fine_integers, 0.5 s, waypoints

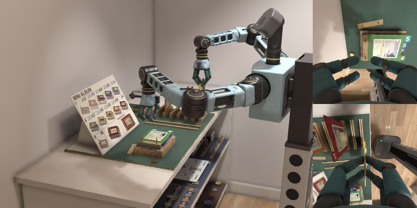R 457 -151 1044, -5 4 -100, -99 -9 5, 0, tips 19 -5 130, 19 6 131, -19 6 130, -19 -5 130. L 488 349 989, 0 0 -100, 15 -99 0, 20, tips 19 18 108, 19 -18 109, -19 -18 109, -19 18 109. Base. Camera -430 1884 1669, 47 -82 -32, -87 -50 0
45737,-15142,104392,23131,-21125,-973,0,1857,-544,12962,1857,576,13051,-1857,590,13005,-1857,-540,13033,48775,34867,98875,-31300,-2378,10,2035,1855,1808,10847,1857,-1847,10879,-1857,-1839,10897,-1857,1835,10946,0,0,0

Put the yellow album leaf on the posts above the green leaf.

46764,203,103948,17625,-24286,-7802,0,1857,1757,11562,1857,-3069,10166,-1857,-2850,10248,-1857,3039,10117,48766,34940,98863,-31310,-2379,11,2027,1855,1793,10839,1857,-1856,10870,-1857,-1847,10888,-1857,1809,10932,-5,0,2
